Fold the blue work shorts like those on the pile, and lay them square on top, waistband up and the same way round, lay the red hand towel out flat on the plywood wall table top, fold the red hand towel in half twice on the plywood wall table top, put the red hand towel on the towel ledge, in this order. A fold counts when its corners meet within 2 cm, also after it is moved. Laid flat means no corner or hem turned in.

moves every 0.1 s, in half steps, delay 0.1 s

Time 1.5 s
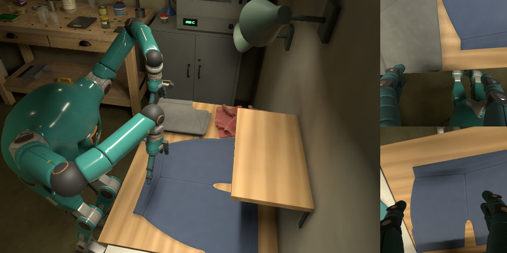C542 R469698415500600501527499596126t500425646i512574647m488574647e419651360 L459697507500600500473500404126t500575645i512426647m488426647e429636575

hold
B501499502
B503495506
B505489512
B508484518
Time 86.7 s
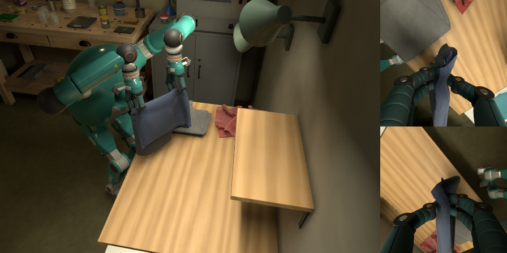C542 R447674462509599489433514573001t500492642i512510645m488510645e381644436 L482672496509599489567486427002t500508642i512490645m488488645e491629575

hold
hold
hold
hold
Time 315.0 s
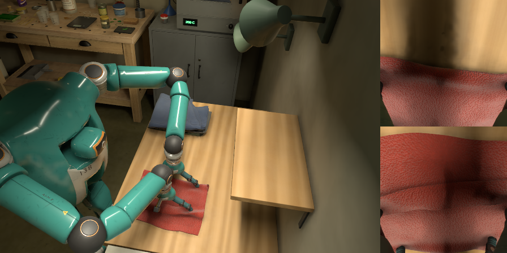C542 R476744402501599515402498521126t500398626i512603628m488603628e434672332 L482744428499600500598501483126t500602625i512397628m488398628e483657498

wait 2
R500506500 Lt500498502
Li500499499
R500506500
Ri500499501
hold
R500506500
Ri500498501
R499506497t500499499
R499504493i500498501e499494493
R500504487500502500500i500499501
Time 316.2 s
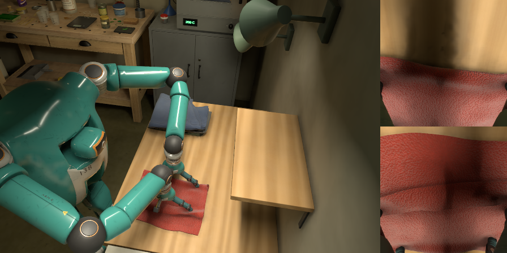C542 R475744402501599516402498521126t500398625i512602629m488603628e434672332 L482744428499600500599501483126t500602625i512397628m488398629e483657498

R500506482t500499500
R496506480500502500500 Lt500497503
R496506480
R498506481499502502500i500499501 Li500500499
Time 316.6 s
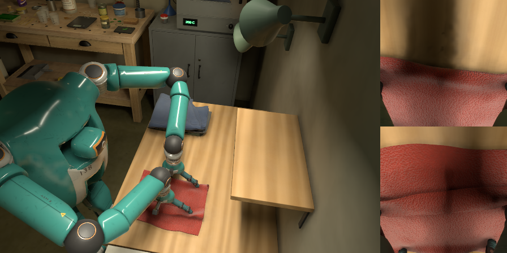C542 R475744399502599516402498522126t500396625i512603628m488603628e433671330 L482744428499600500599501483126t500602625i512397628m488398629e483657498

R499506479499504502500t500502501
R497506479i500498501 Li500499499
R497506479500502500500t500502501 Lt500496503
R496506480500502500500i500498501m500499500
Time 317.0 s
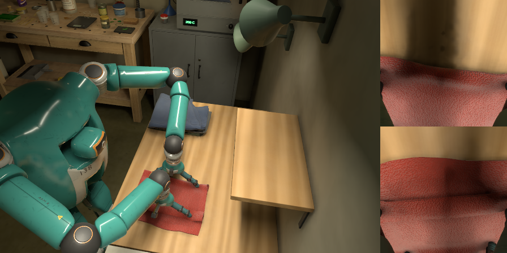C542 R474744396502599516403498524126t500398625i512601629m488603628e432671326 L482744428498600500599502483126t500603625i512398629m488398629e483657498

R496506480 Lm500498498
R498506481500502500500i500501499m500499501
R497504483500504500500i500502498
R499504484i500503498m500501499
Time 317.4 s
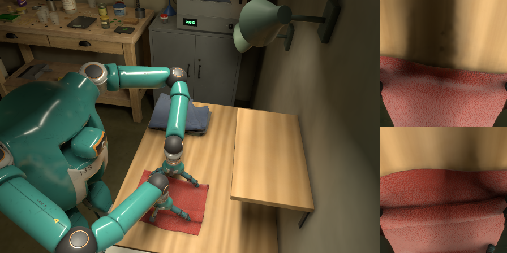C542 R474744393501599516403497526126t500398625i512600630m488602629e430671324 L482744428499600500599501483126t500602625i512398629m488398628e483657498

R499504488498500499500
Ri500503498
hold
R501502498 Lt500496503
Ri500499501
R501502498
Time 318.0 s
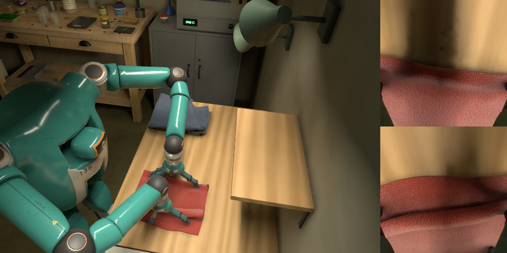C542 R473744391501599516404497527126t500398625i512603628m488602629e430671323 L482744428499600500599501483126t500602625i512398628m488397628e483657498

Ri500499500
R501496498
R500488500
R502478501m500501499 Li500499499
R502470501
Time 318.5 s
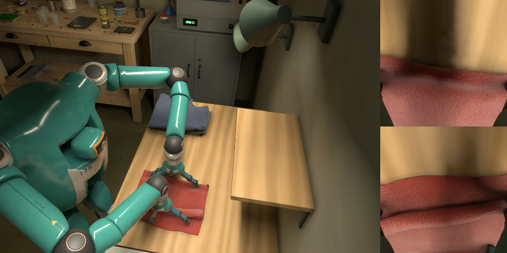C542 R473742391502599516404497527126t500398625i512600630m488601629e430670322 L482744428499600500599501483126t500602625i512398628m488397628e483657498

R502468510500498500500i500503498 Lm500499499
R504472524500496500500m500501499
R506480534500496500500
R507488537500496500500
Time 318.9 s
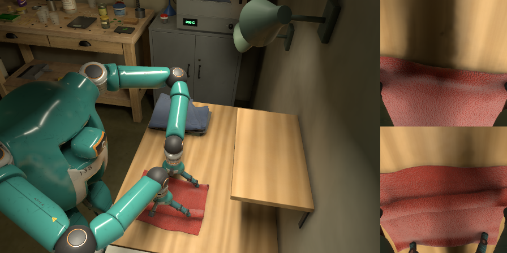C542 R474736394502599515403498525126t500398625i512602628m488601629e431667323 L482744428499600500599501483126t500602625i512397628m488397628e483657498

R508496539500496500500 Lt500497503
R511504543500496500500
R509512542500496500500
R506516534500496500500
